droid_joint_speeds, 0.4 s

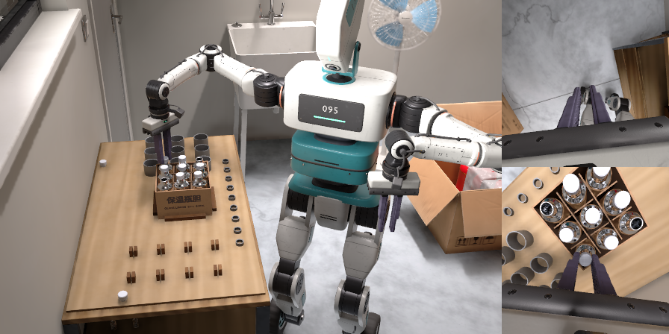R joints 80 121 -83 115 94 -86 -81, 206 -566 161, 0 1 -100, 97 -26 0, 25. L joints 90 60 -79 125 97 -99 86, 363 239 207, 0 0 -100, 36 -93 0, 20. Torso joints 347. Base. Camera 1655 373 1145, -79 -33 -51, -39 92 0

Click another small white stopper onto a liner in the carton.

[0.00, 0.00, 0.00, 0.00, 0.00, 0.00, 0.00, 0.62, 0.00, 0.00, 0.00, 0.00, 0.00, 0.00, 0.00, 0.85, 0.000, 0.000, 0.000, 0.000]
